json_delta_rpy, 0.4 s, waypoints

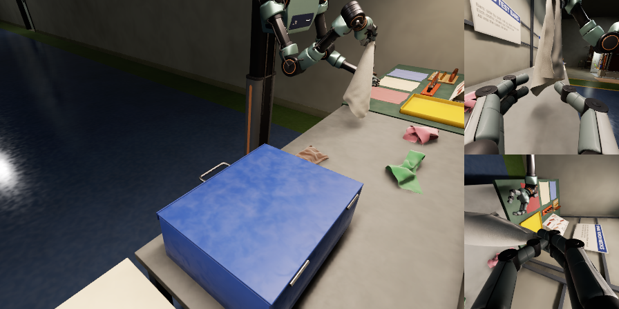R 498 -37 1246, 12 88 -47, 10 46 88, 0, tips 0 2 142, 12 1 146, -12 4 148. L 485 151 1003, 25 -96 14, -97 -26 0, 40, tips 0 29 145, 12 -28 146, -12 -29 146. Base. Camera 896 -1427 1458, -56 63 -54, 75 66 0

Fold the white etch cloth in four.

{"right": {"position": {"x": 0.1, "y": 0.3, "z": 0.1}, "thumb": {"thumb_x": 0.0, "thumb_y": 23.0, "thumb_z": -16.7}, "index": {"index_x": 0.0, "index_y": -22.5, "index_z": -14.2}, "middle": {"middle_x": 0.0, "middle_y": -26.5, "middle_z": -16.7}}, "left": {"position": {"x": -8.3, "y": -39.5, "z": -0.9}, "rotation": {"roll": -3.4, "pitch": -0.6, "yaw": -6.3}, "grip": 0.22, "thumb": {"thumb_x": 0.0, "thumb_y": -3.5, "thumb_z": 0.0}, "index": {"index_x": 0.0, "index_y": 2.2, "index_z": 0.0}, "middle": {"middle_x": 0.0, "middle_y": 2.2, "middle_z": 0.0}}, "base": {"forward": -0.1, "left": 0.0, "turn_left": 0.0}}
